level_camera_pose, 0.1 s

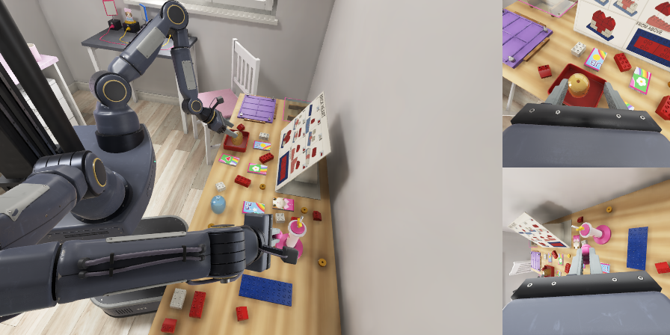R 101 533 287, 51 69 51, -2 60 -80, 11. L -28 697 902, 74 64 21, 27 0 -96, 69. Base. Camera 794, 6 72 69, 100 -8 0
R525633322551569551498560420011 L493674475574564521527500404069 B500500500

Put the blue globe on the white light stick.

R525633322551569551498560420000 L490672463577564504506500400077
